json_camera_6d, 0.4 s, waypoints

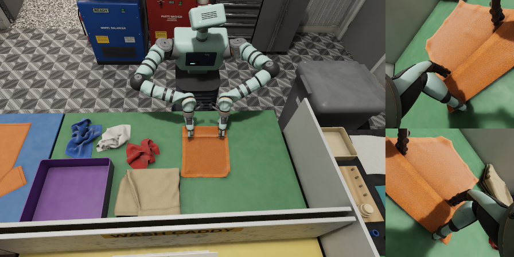R -16 11 1366, -6 39 92, 5 92 -39, 78, tips 13 -6 105, 18 84 105, 3 84 105. L 160 8 1379, -6 39 92, -5 -92 39, 78, tips 12 6 105, 18 -85 106, 3 -84 106. Base. Camera 1953, 5 -58 -81
{"right": {"position": [-0.016, 0.011, 1.366], "rotation": [0.997, -0.024, 0.073, 0.051, 0.919, -0.390], "gripper": 0.078, "thumb": [0.013, -0.006, 0.105], "index": [0.018, 0.084, 0.105], "middle": [0.003, 0.084, 0.105]}, "left": {"position": [0.160, 0.008, 1.379], "rotation": [-0.997, 0.024, -0.076, -0.052, -0.921, 0.386], "gripper": 0.078, "thumb": [0.012, 0.006, 0.105], "index": [0.018, -0.085, 0.106], "middle": [0.003, -0.084, 0.106]}, "base": [0.000, 0.000, 0.000]}

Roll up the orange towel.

{"right": {"position": [-0.016, 0.022, 1.362], "rotation": [0.997, -0.023, 0.075, 0.051, 0.913, -0.406], "gripper": 0.081, "thumb": [0.012, -0.008, 0.104], "index": [0.018, 0.087, 0.105], "middle": [0.003, 0.088, 0.105]}, "left": {"position": [0.160, 0.017, 1.376], "rotation": [-0.997, 0.024, -0.076, -0.052, -0.916, 0.399], "gripper": 0.080, "thumb": [0.012, 0.008, 0.104], "index": [0.018, -0.087, 0.105], "middle": [0.003, -0.087, 0.105]}, "base": [0.000, 0.000, 0.000]}
